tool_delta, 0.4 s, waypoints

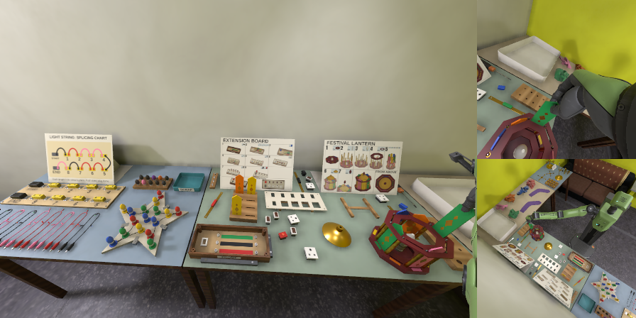R 727 415 318, 5 99 10, 100 -5 -6, 0, tips 15 39 124, 23 53 125, 7 53 125, -11 43 56. Base. Camera 1470, 0 58 82, 100 0 0

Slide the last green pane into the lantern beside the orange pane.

R494497560500500500501t502515494i498492497m499493496r500500500 B500500500
